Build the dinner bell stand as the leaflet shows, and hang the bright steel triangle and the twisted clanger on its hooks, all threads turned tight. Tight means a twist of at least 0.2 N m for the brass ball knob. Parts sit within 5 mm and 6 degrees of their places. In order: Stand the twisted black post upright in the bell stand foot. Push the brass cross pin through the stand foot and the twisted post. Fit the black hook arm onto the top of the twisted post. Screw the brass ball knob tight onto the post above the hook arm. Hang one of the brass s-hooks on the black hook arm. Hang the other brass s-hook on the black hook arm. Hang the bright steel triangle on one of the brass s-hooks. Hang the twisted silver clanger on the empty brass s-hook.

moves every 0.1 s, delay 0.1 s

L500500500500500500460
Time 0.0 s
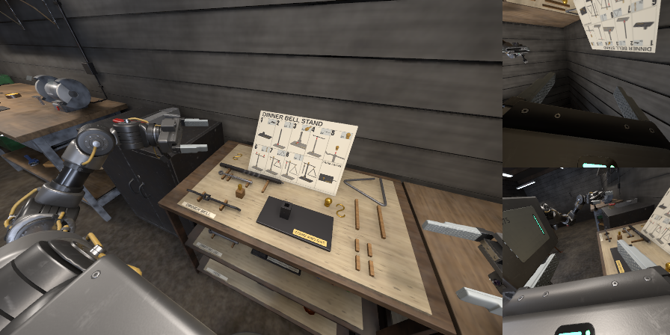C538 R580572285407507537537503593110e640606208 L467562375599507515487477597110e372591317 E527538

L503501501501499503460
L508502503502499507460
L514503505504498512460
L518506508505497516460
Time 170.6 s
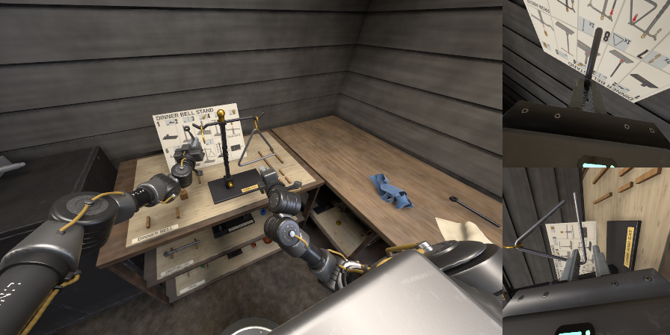C542 R513617380477528593526594478025e566644291 L438602421501487599401512503011e413579301 E477541

L516480485514499516500e507516497
L515480484514498516500e508516497
L515481481515498515500e509516497
L515481480515497515500e510514497
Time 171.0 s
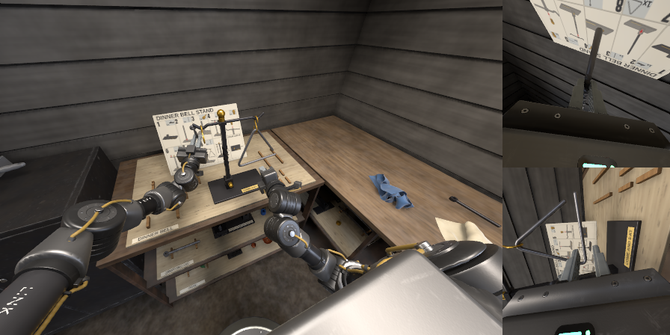C542 R513617380477528593526594478025e566644292 L445595415504469595401490501011e416585300 E477541

L514482479514497514500e508514497
L513483480513497512500e509513497
L510487483511498509500e508511497
L507491488508498506500e506508498
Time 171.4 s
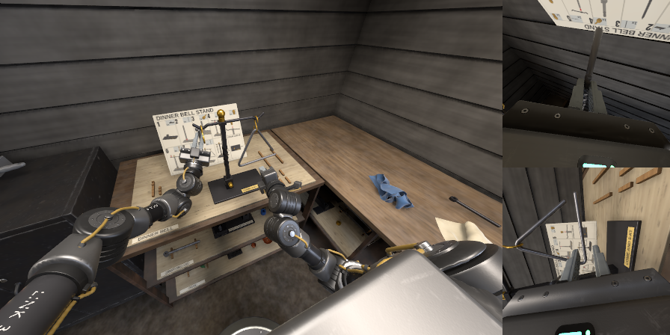C542 R513617380477528593526594478025e566644292 L450588407507453588404473493011e419590299 E477541

L503496493505499504500
hold
hold
hold
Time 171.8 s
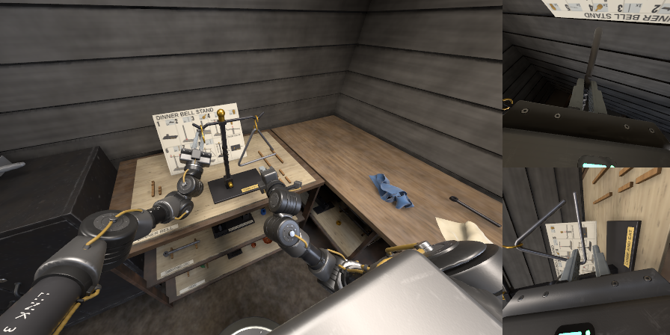C542 R513616380477528593526594478025e566644292 L451586405508449585405469491011e420592298 E477541

L502503496499500500500
L504506493498500501500
L504508491
L504506491
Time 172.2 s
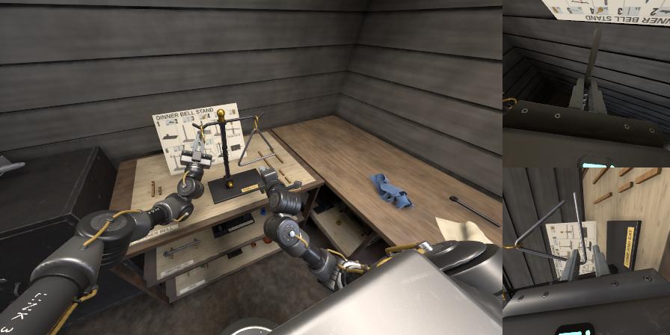C542 R513616380477528593526594478025e566644292 L451588403509450586406468491011e419592298 E477541

L504506492e498507496
L503505494e499508496
L501505495e500507496
L501504496
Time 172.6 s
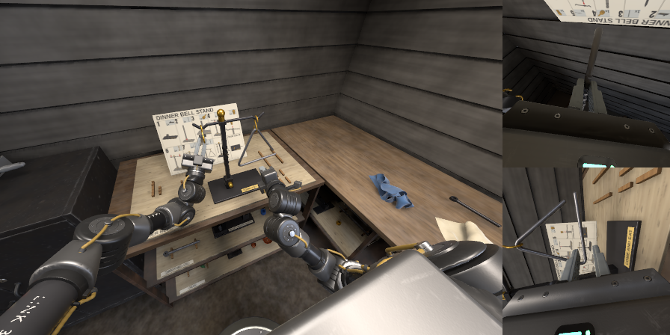C542 R513616380477528593526594478025e566644292 L453590400509450586406468491011e418594297 E477541

L501504496499500499500
L502505496
L501505496498500499500
L502506496496500499500
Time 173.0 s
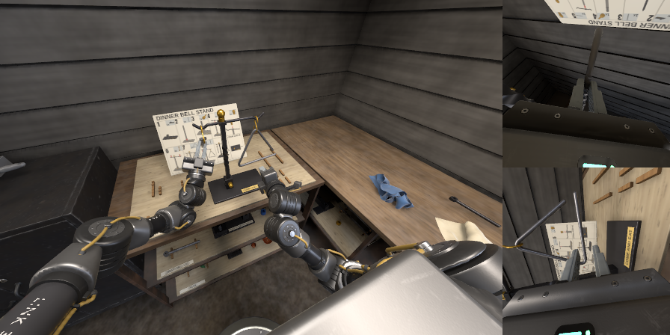C542 R513617380477528593526594478025e566644292 L453593399508451587405469492011e417595296 E477541

L502507495493500497500
L504508493489500495500
L504508490485500493500
L505509489482500492500
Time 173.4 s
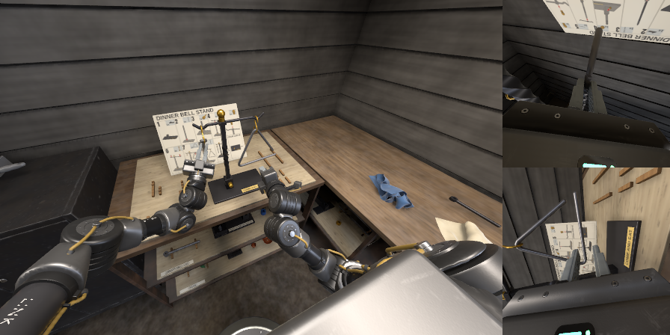C542 R513617380477528593526594478025e566644291 L454596397506461592404472495011e413593296 E477541

L505509488481500492500
L505508488481500492500
L505507487481501492500
L505506487481501492500
